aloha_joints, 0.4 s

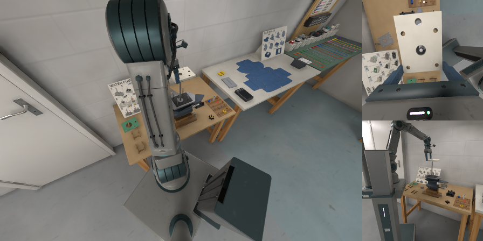R joints 42 14 -15 100 -4 63 65, 307 -403 457, -7 -12 -99, -86 51 0, 100. Torso joints 595. Base. Head -59 55. Camera -39 88 871, 30 -49 -82, -86 -51 0
[0.738, 0.237, -0.266, 1.749, -0.069, 1.106, 1.141, 0.91, 0.595, 0.000, 0.000, 0.000, -1.032, 0.958]

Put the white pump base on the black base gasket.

[0.737, 0.316, -0.270, 1.878, -0.055, 0.900, 1.148, 0.82, 0.596, 0.000, 0.000, -0.001, -1.032, 0.958]
